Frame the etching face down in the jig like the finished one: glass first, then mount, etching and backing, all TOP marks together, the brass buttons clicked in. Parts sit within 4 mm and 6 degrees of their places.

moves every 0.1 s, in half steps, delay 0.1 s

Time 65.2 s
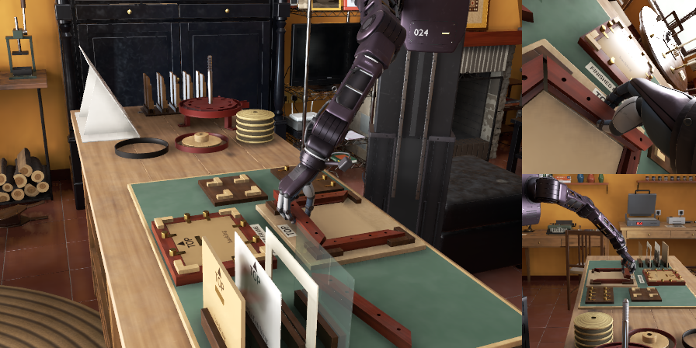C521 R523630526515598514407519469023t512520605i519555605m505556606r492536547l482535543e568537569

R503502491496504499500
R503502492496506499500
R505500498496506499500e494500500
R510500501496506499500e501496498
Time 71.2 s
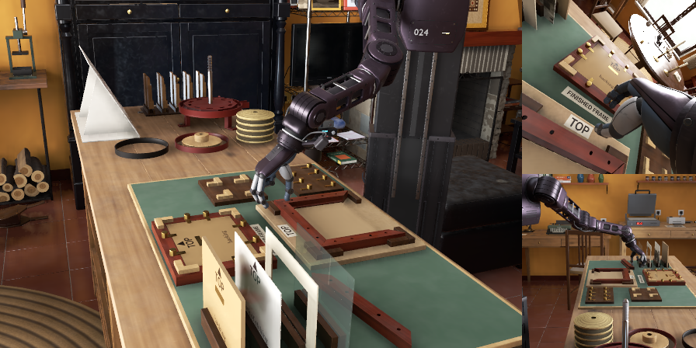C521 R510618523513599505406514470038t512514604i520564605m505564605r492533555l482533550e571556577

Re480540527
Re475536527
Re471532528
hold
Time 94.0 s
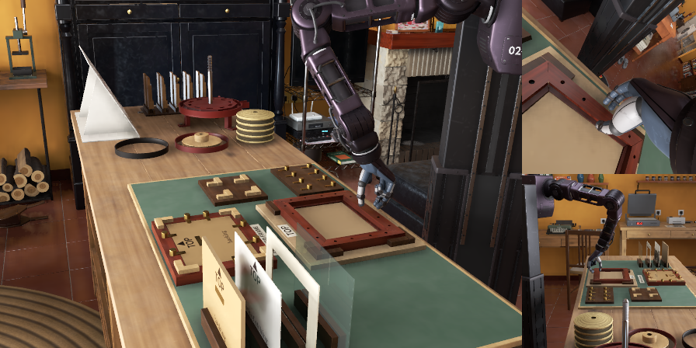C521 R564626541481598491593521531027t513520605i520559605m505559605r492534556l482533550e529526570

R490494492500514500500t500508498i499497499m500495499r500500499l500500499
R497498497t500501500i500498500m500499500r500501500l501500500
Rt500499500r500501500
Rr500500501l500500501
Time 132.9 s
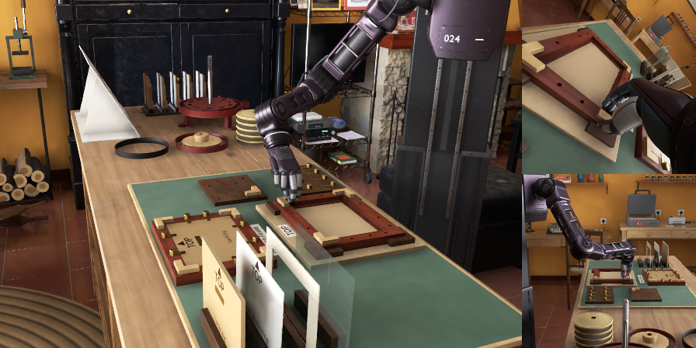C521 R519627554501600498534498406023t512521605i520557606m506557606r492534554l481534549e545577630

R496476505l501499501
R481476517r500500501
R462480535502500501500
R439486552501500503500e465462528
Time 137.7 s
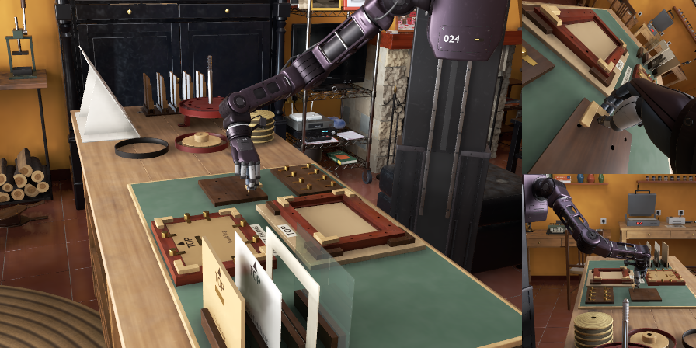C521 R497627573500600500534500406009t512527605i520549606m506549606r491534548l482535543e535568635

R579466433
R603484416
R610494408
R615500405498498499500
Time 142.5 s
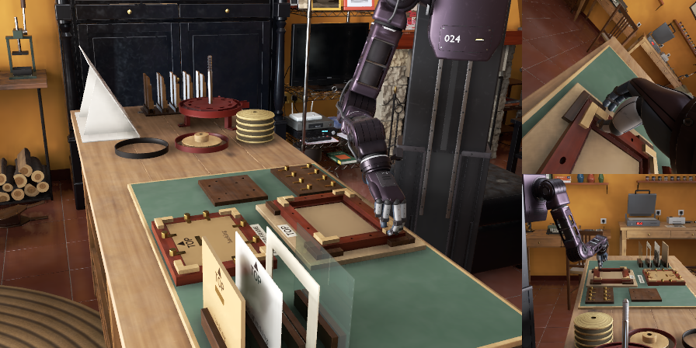C521 R569628513498600495533496406024t513521605i519557605m505558605r492534554l481534548e564588602

R494466487502510501500t500505499i500499500m500498499l501499501
R482458472502522501500t500502500i500498500m500497500
R469452451503540499500t500503500m500498500
R455448435503556499500t500500501e510490436
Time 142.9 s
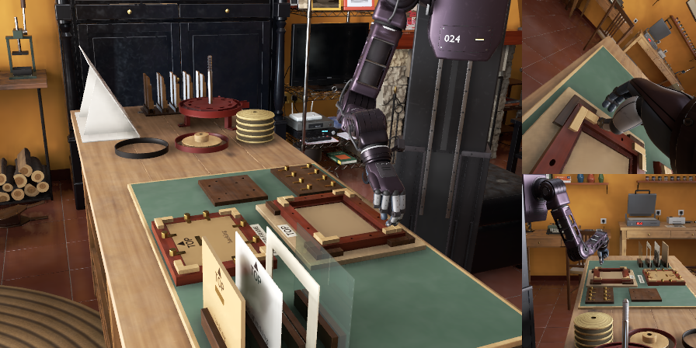C521 R566620508498600496520497402018t513524604i519555605m505554605r492534555l482533550e565588597

R451450429503564499500e507482428
R455456435502562501500t500499500e496476433
R463464449500554500500e491476443
R473472458500544500500e487476453
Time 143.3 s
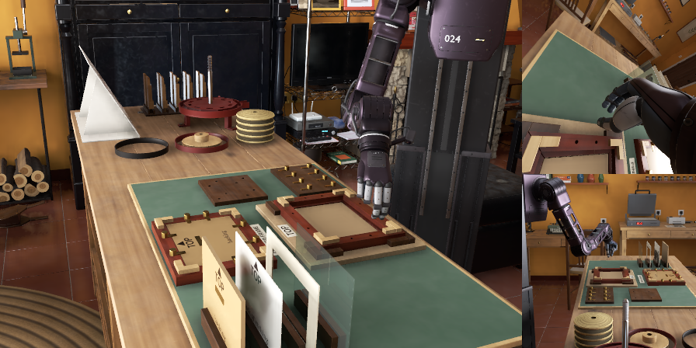C521 R557612496498600499483498402017t513524605i519554605m505554605r492534555l482533550e565584583

R484482475500528500500e491484471
hold
hold
hold
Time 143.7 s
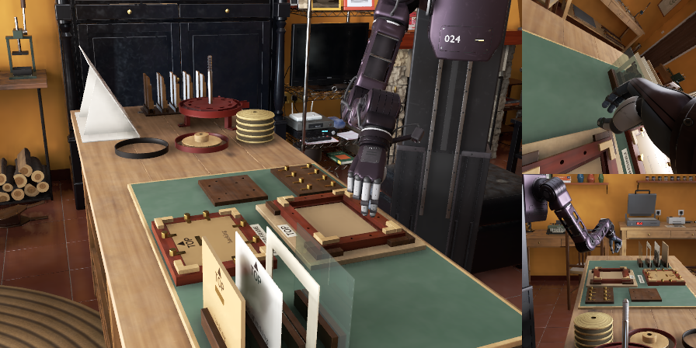C521 R554609492498600499466498406017t513524605i519554605m505554605r492534555l482533550e564582580

hold
hold
B504504497
B512511490
B523519482
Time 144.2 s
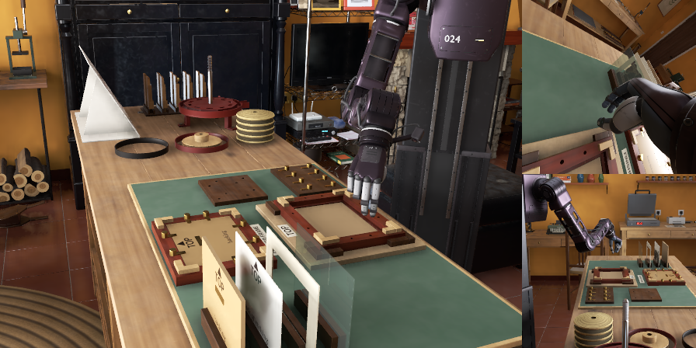C521 R554609492498600499466498406017t513524605i519554605m505554605r492534555l482533550e565582578

B532527475
B539533470
B545538465
B549541462
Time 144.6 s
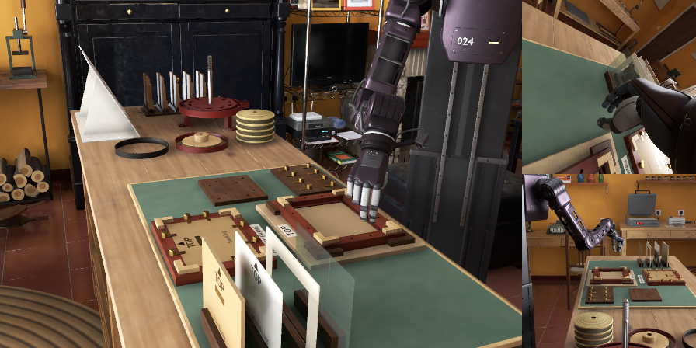C521 R552609481498600499459498409017t513524605i519554605m505554605r492534555l482533550e570582565

B550542461
B547539464
B543536467
B537531471
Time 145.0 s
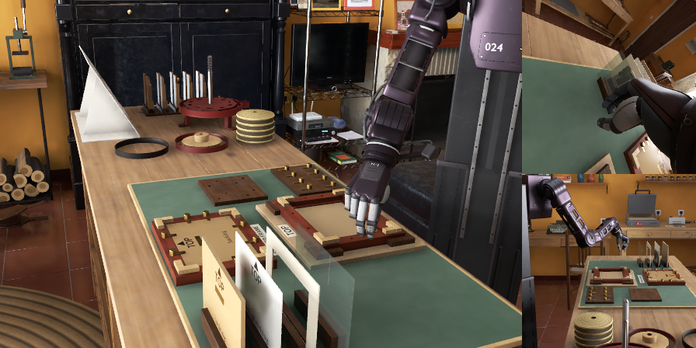C521 R548609465498600500449498414017t513524605i519554605m505554605r492534555l482533550e575582548

B529525477
B519516485
B509507493
hold
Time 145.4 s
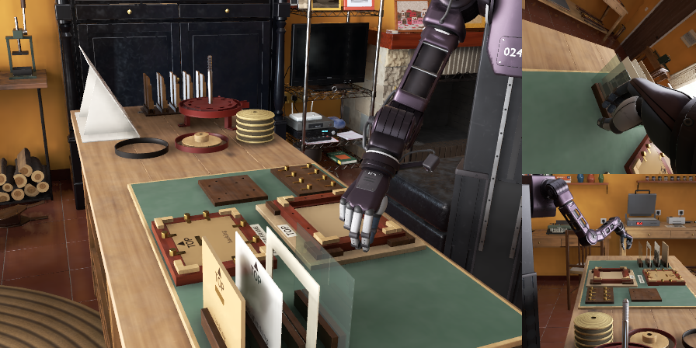C521 R545609457498600500444499417017t513524605i519554605m505554605r492534555l482533550e576582541

hold
hold
hold
R504500495
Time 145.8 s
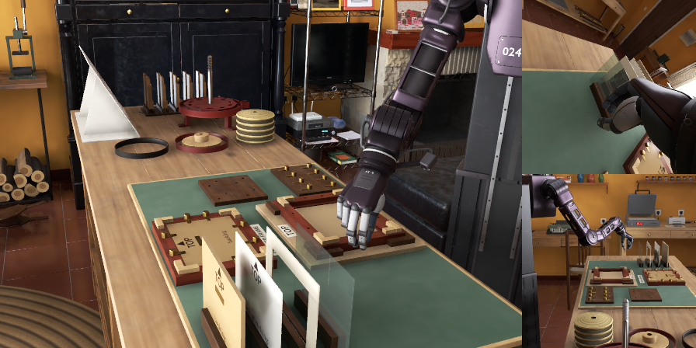C521 R545609458498600499444498417017t513524605i519554605m505554605r492534555l482533550e576582541

hold
hold
hold
R493492491500512500500
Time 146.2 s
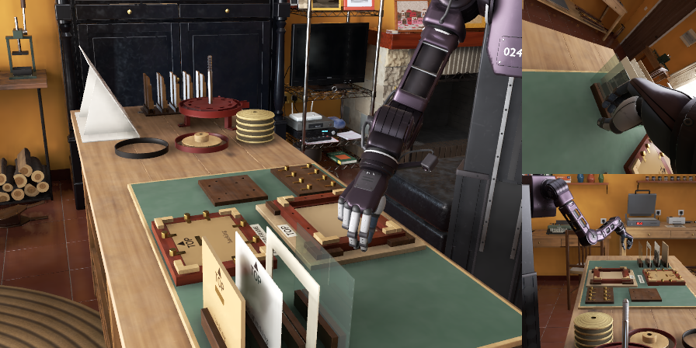C521 R545609458498600500444498417017t513524605i519554605m505554605r492534555l482533550e576582540

R481484481500524500500e492484469
R467474467501538498500e478468454
R456468463501548498500e470454442
R448462456501554498500e479446429
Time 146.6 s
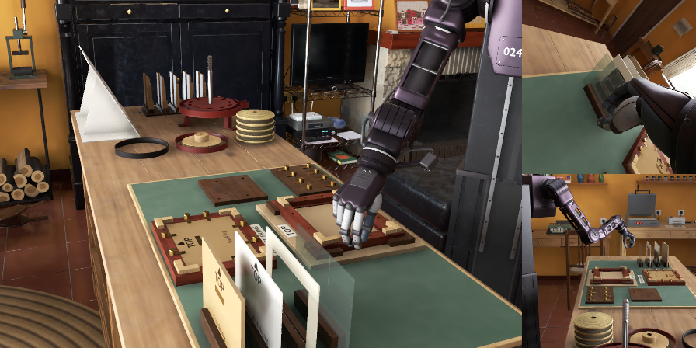C521 R540605453499600500429499429017t513524605i519554605m505554605r492534555l482533550e573576532

R445462453500554500500
R450468456500546500500
R457478461500536500500
R470494472498522499500
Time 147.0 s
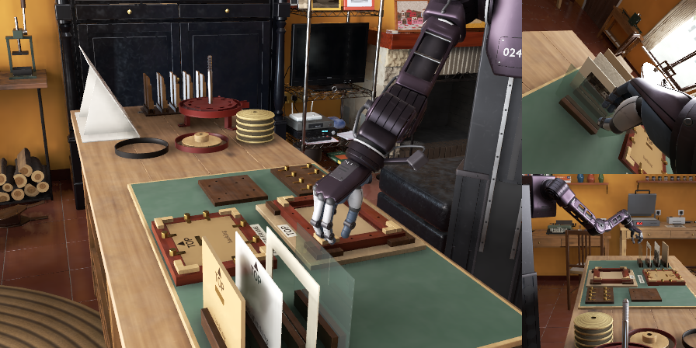C521 R529599445500600501410501457017t513524605i519554605m505554605r492534555l482533550e572564517

R482508485497512501500
R493510495499506502500
hold
R503498499
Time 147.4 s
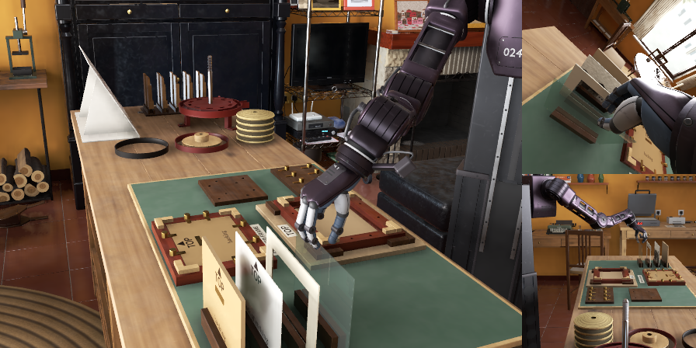C521 R525600442500600501406500465017t513524605i519554605m505554605r492534555l482533550e572560514

hold
hold
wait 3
R503498503
hold
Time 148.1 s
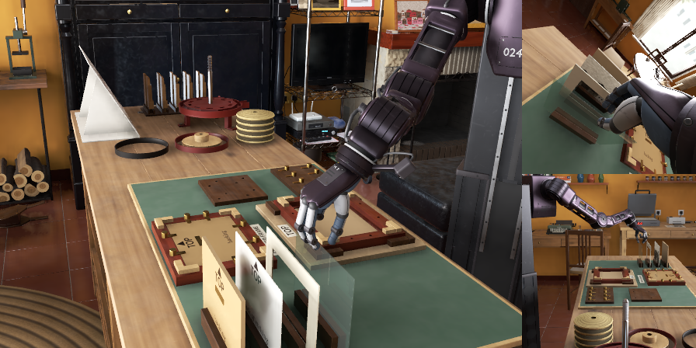C521 R525600441500600501406500465017t513524605i519554605m505554605r492534555l482533550e572560514

hold
hold
R504508501
R504520501
R504528501
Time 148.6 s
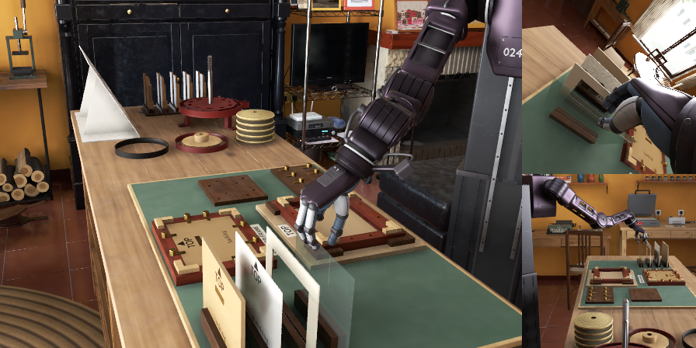C521 R525602442500600500406500465017t513524605i519554605m505554605r492534555l482533550e572561514

R502528501498500499500
R502522501
R502514501
R504506501
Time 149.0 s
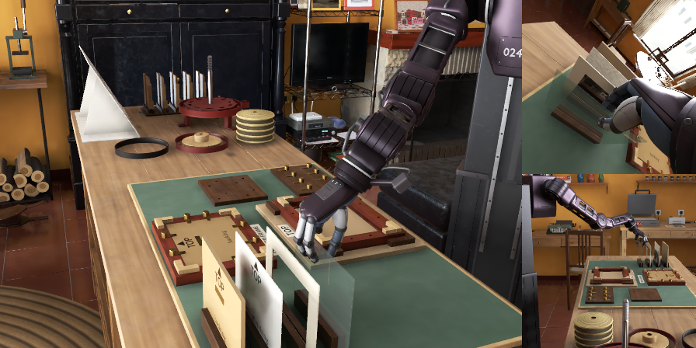C521 R525607442500600500406500465017t513524605i519554605m505554605r492534555l482533550e573561514

hold
hold
Rt500506500i500496500m500495500
R502500501
Ri500495500m500495500
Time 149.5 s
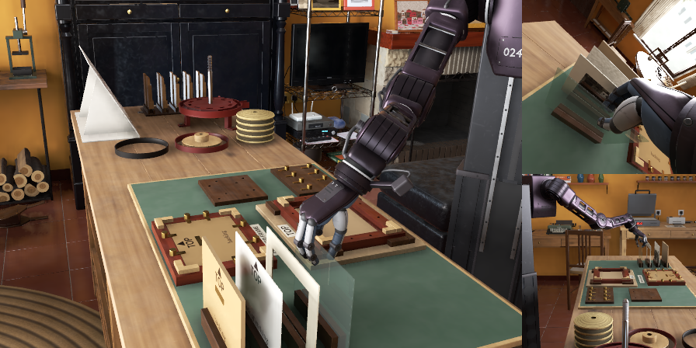C521 R525607442500600500406500465013t513527605i519552605m505551605r492534555l482533550e573561514

Rt500505500i500495500m500495500
Rt500505500i500495500m500495500
Rt500505500i500495500m500495500
Rt500505500i500495500m500496500
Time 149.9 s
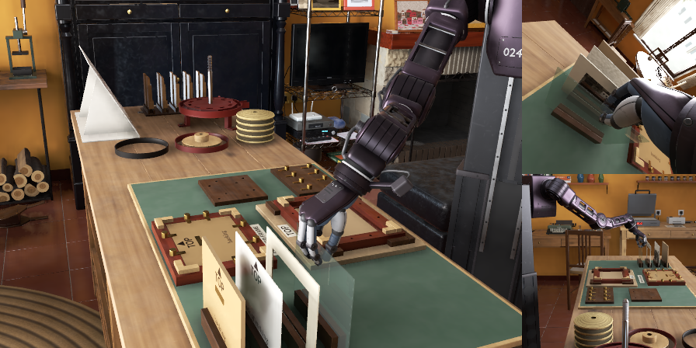C521 R525607442500600500406500465001t513532605i520546605m505546606r492534555l482533550e573561514

Rt500504498i500499499m500498498
Rt501510496i499497498m500496497r500501499l500500499
Rt502515493i499495497m499494496r500500497l500500498
Rt502515494l501500498
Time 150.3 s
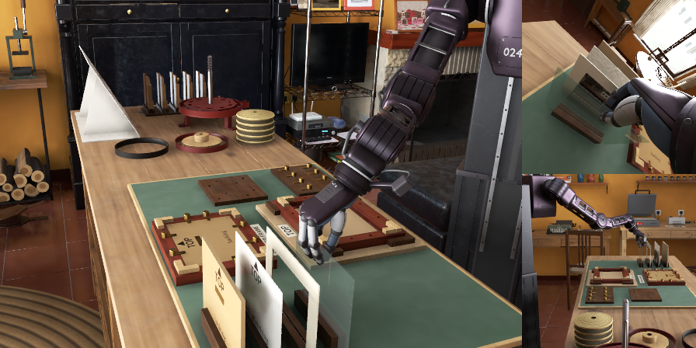C521 R525607442500600500406500465000t513534604i520545605m505545605r492534555l482533549e573561514

Ri499494497m499492496l501500498
Rr500500498l501500498
Rr500500498l500500498
Ri498494498r500500498l500500498e493494502
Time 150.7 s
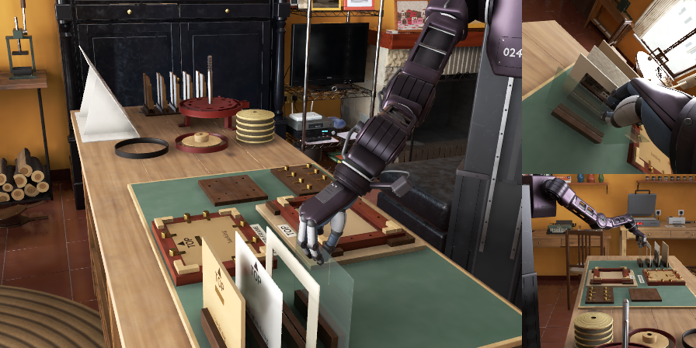C521 R525608442500600500406500465000t513535604i520545604m504545605r492533551l483533546e573561514

Re478490507
R502496501r500500498l500501498e469484510
Re467482509
Re468478507
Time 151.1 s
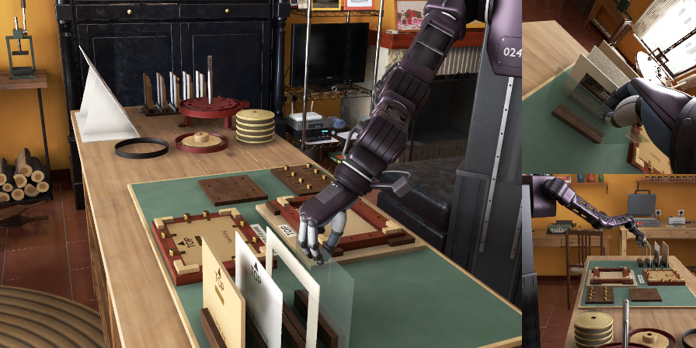C521 R525607441500600500406500465000t513535604i519545605m504545605r492533549l482533544e568559515

R504498501500500500500r500501499l500501499e468476507
Re471474504
Re473472503
Re475470499
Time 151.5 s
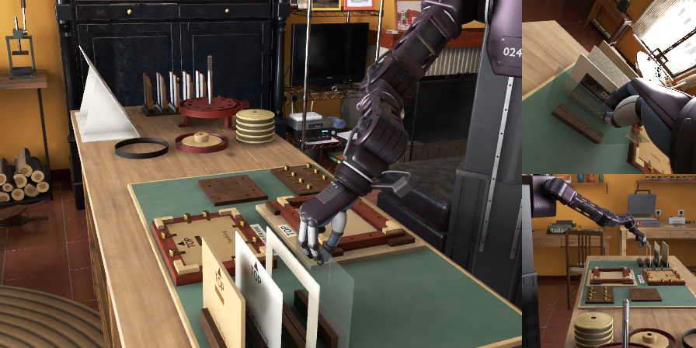C521 R525607441500600500406500465000t513535604i519545605m504545605r492534548l482534543e562554517

Rt501514494r499501499l500501500e477468498
Re480468497
Re482466496
R502494501
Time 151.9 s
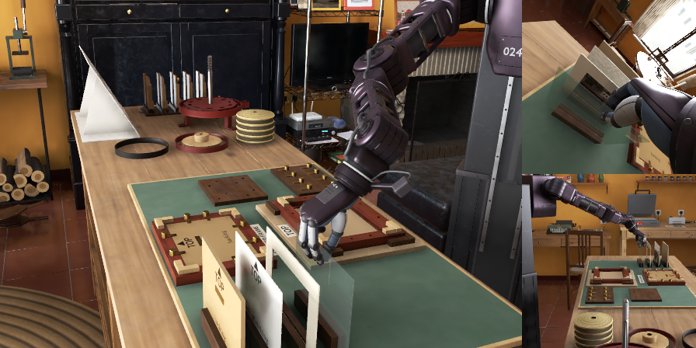C521 R525608442500600500406500465000t512535604i519545605m504545605r491535547l482535543e558548516

R502488501e490480499
R504482501e489484500
R504476501
R503474503
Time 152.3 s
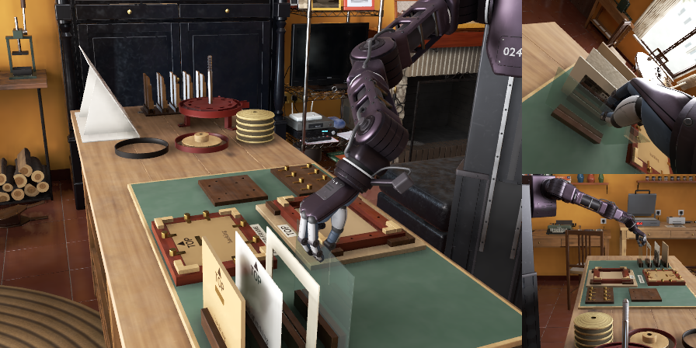C521 R525605442500600500406500465000t512535604i519545605m504545605r491535547l482535543e556544516

R504470501
R504468501
R504468501
R502468501
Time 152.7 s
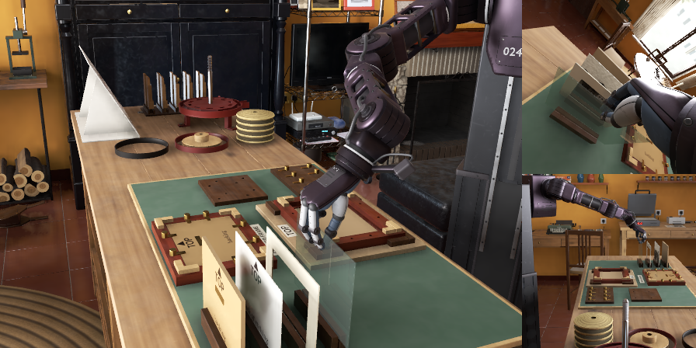C521 R525599442500600500406500465000t512535604i519545605m504544605r491535547l482535543e554542518

R504468501
R508472518500488500500
R515478546500472500500
R524486576500452500500
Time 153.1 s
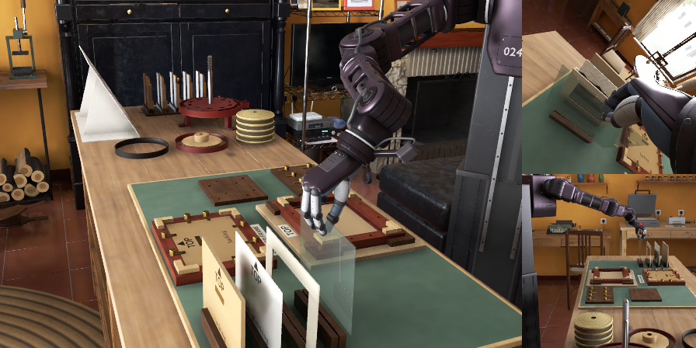C521 R527594445500600500410500457000t512535604i519545605m504544605r491535547l482535543e548541524

R529492597500436500500e428490629
R533498603500424500500e440488638
R536498602503418499500
R533498597503416499500
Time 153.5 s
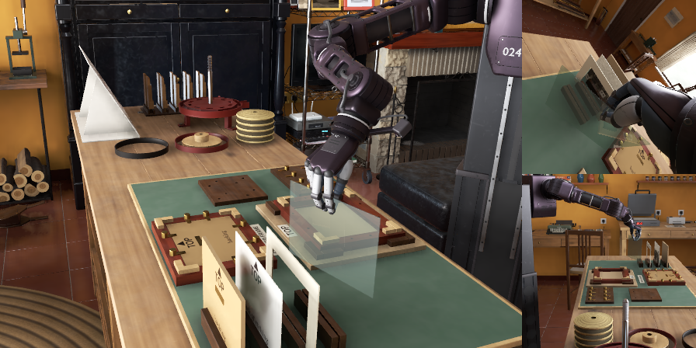C521 R532594464499600500440500420000t512535604i519545605m504544605r491535547l482535543e536539550

R531500592501416498500
R530500589501414498500
R528498587501414498500
R527498584498414499500
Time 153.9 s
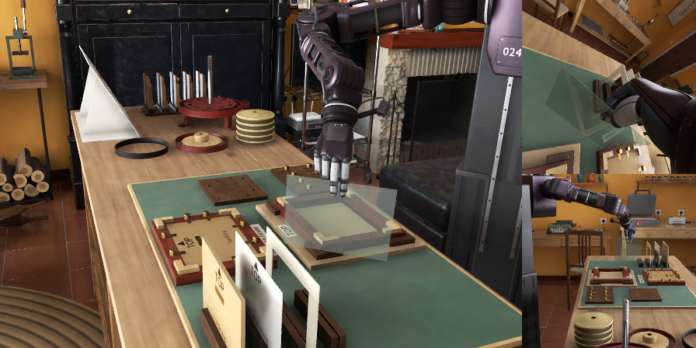C521 R538594484500600501501501400000t512535604i519545605m504544605r491535547l482535543e533532569

R527498584498414499500
R527498584500416500500
R527498584501416498500
R527498584501416498500
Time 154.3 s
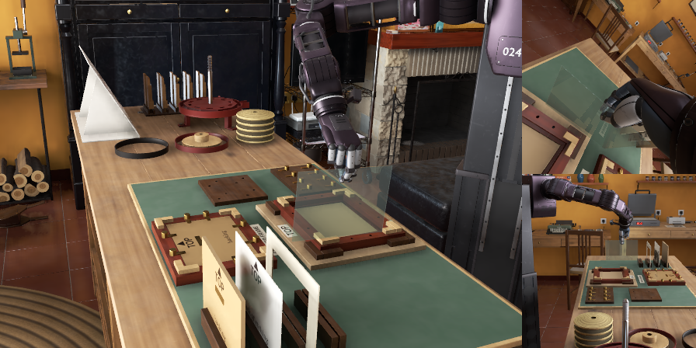C521 R542594499499600500549501413000t512535604i519545605m504544605r491535547l482535543e533528580

R527500584501416498500t501513495i499493497r500501499
R527498584501418498500
R528500582501424498500
R526500575500434500500
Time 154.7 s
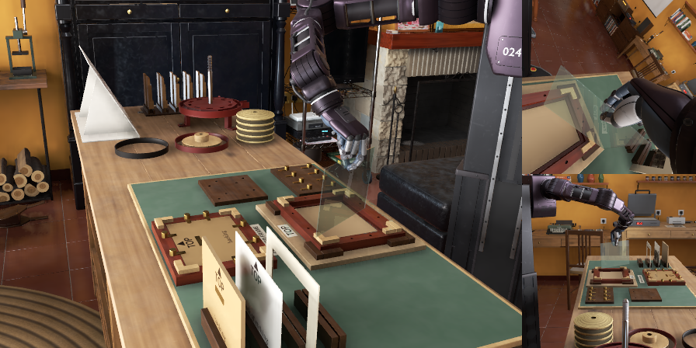C521 R547594516500600500587500451000t512534604i520545605m504544605r491536547l482535543e534526586

R522500568500444500500
R520500558500454500500
R518500551503462499500
R515500541503470499500
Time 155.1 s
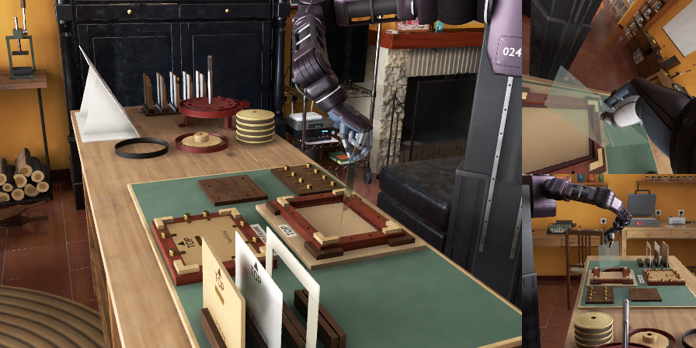C521 R551594529500600500599500485000t512534604i520545605m504544605r491536547l482535543e535525589

R512500536502476501500
R511502529500480500500
R510502525500484500500
R508504520500488500500
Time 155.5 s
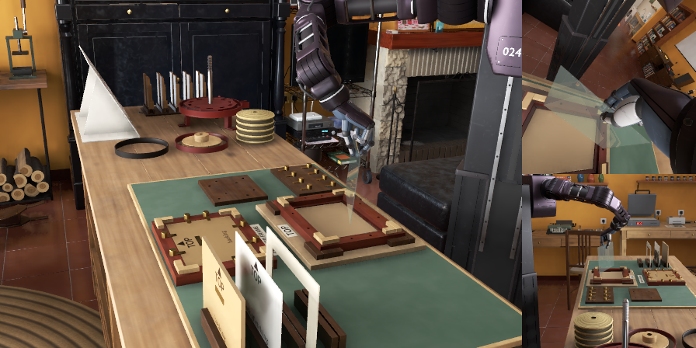C521 R553594534500600500600500497000t512534604i520545605m504544605r491536547l482535543e536524592

R505504515502492501500
R505504510502494501500
R504502506500496500500
R503502503500496500500
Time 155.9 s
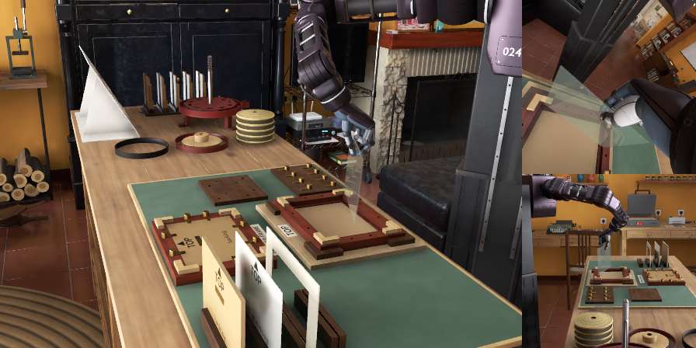C521 R553595537500600500600500502000t512534604i520545605m504544605r491536547l482535543e536523592

R504500501
hold
hold
hold
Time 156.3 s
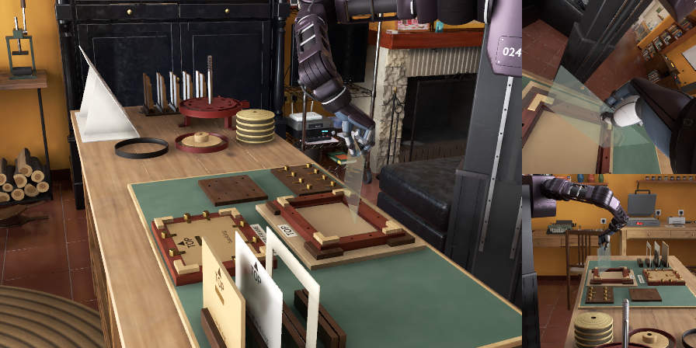C521 R554596537500600500600500503000t512534604i520545605m504544605r491536547l482535543e536523592

hold
hold
R501498496
hold
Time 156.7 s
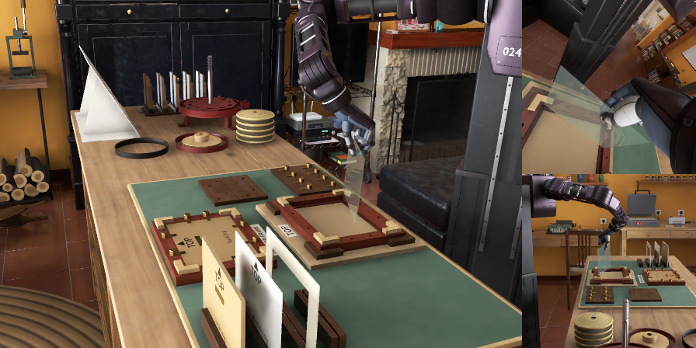C521 R554596537500600500600500503000t512534604i520545605m504544605r491536547l482535543e536524592

hold
hold
R505504498500498500500
R508510495500494500500
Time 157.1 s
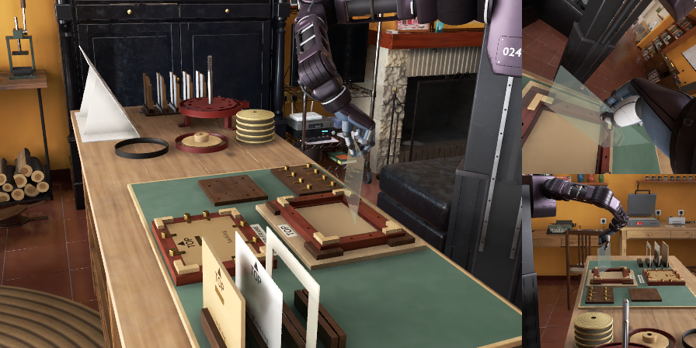C521 R554596537500600500600500503000t512534604i520545605m504544605r491536547l482535543e536524592

R508514495
R505514498500496500500
R504514499
R504512499500498500500
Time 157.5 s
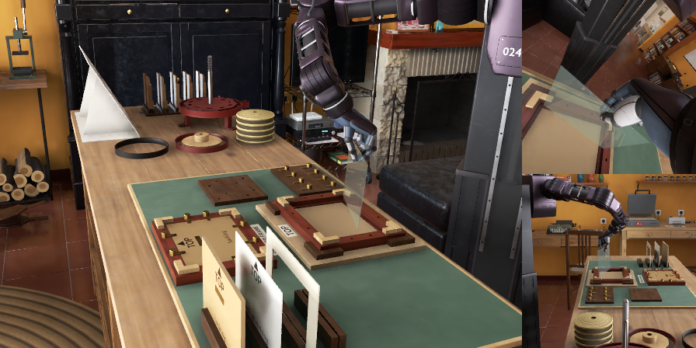C521 R555599536500600500600500506000t512534604i520545605m504544605r491536547l482535543e535526590

R508512501502494501500
R511510504499488502500
R519506507499478502500
R523502508500472500500
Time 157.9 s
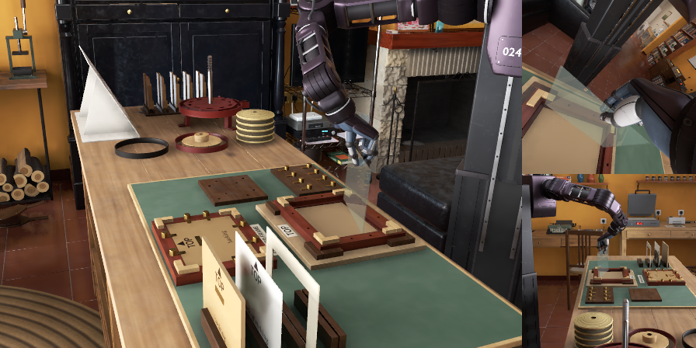C521 R556601537500600500599500514000t512534604i520545605m504544605r491536547l482535543e535527589

R526500509500470500500
R524500509500472500500
R521502507500478500500
R516504504502486501500
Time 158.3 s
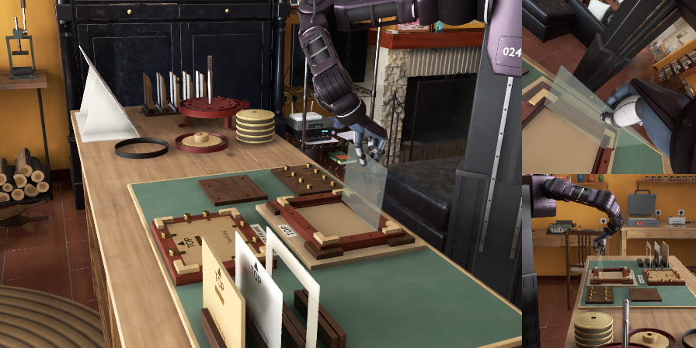C521 R561602539500600500595500533000t512534604i520545605m504544605r491536547l482535543e535529587

R510504501502492501500
R504504499
R502502501
hold
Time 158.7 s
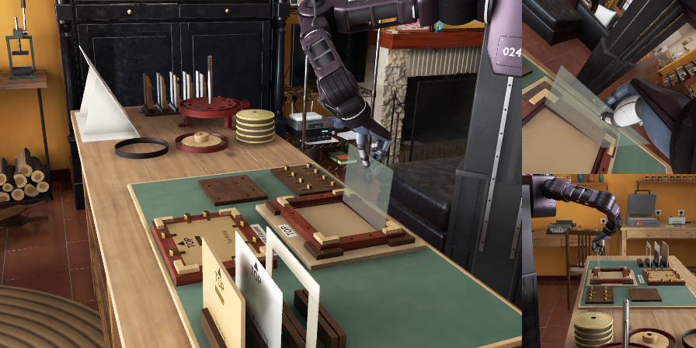C521 R562603539500600501593500536000t512534604i520545605m504544605r491536547l482535543e535530586

hold
R495502496500504500500t500507498i499497499m500496498
R489502494500508500500t501500500i500499500m500499500
R483502489498516499500t500498500i500502500m500502500
R479504488498524499500t500500499i500501500m500501500
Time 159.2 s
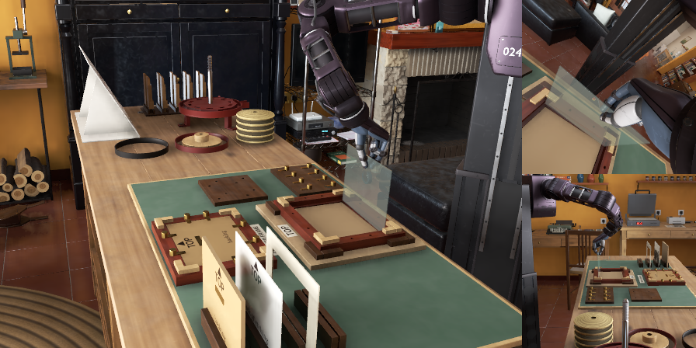C521 R560603539500600501594500533000t512533605i520545605m504544605r491536547l482535543e535529586

R476506485500530500500t500499500i500503500m500503500
R474508482501536498500t499500500i500501500m500501500
R471510479501540496500t500489500i500510500m500512500r500500501l500500501
R470510478500544494500t500493500i500506500m500507500r500497503l500500502
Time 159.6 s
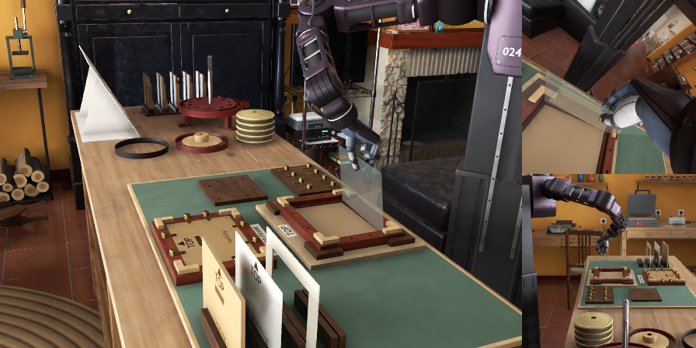C521 R554604535502600501600498508007t512529605i520549605m504549605r491536547l482535543e535529587

R468512478500546489500t500488500i500511501m501511500r500498505l501498504
R466516477497548486500t500495500i500505500m501504500r500499503l500499503
R464520476495548483500t500493500i500508500m501507500r500500502l501498504
R466522477493548483500t501496500i500504500m500504500r500501503
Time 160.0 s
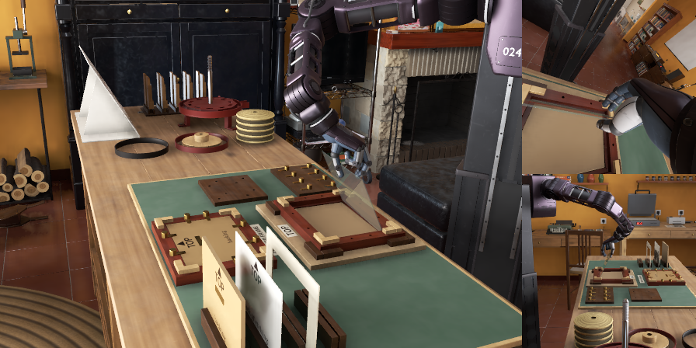C521 R548607531509600498597490479026t512520605i520558605m505558605r491534551l482534547e535531587

R466524477493546483500t501493500i500507500m500506500
R466526477491542484500t501494500r500500503l500500502
R468528478492538487500t501492499i500506500m500505500l500500501
R469530480491536488500t501493499i500505500m500505500
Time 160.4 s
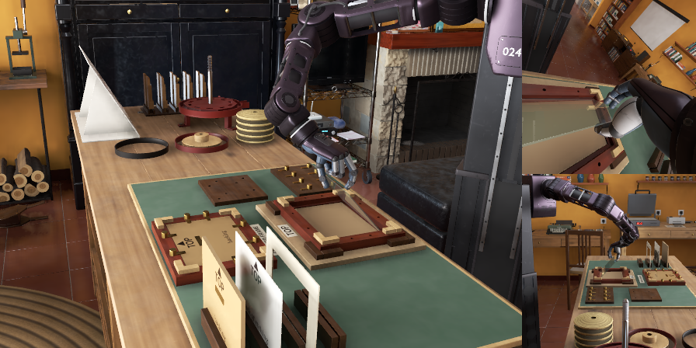C521 R541612526520597489585477452040t513512605i520565605m505565605r492534555l482533550e536535586

R474530484495528492500t500493499i500505500m500505500
R477532487496522494500t500495500
R483534489498514499500
R486534493
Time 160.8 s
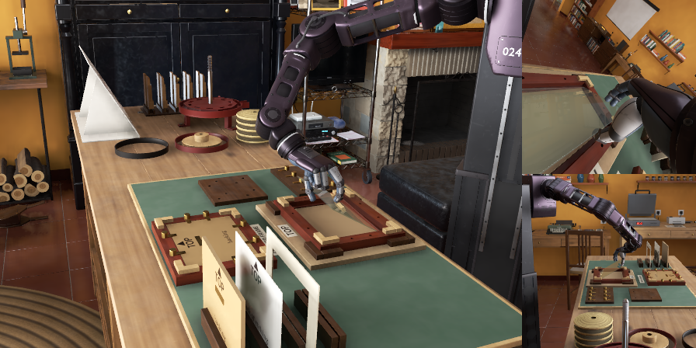C521 R536618523523596481573470438054t512504604i520570605m505570605r492534555l482533550e537541583

R489532496t501501501e511536483
R490530499500500500500t501502501e512538483
R494526498t501503501e512534485
R496520499t501504500e509524486
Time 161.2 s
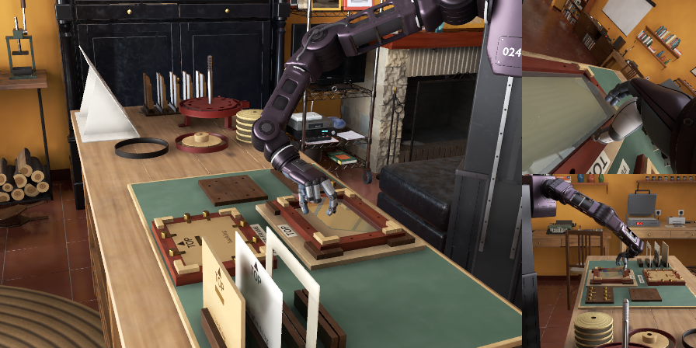C521 R533625522522595481572470437054t512504605i520571605m505570605r492534555l482533550e539548579

R498514499t501504500
R496506499t501504500
R498504495t501503500
R496504494
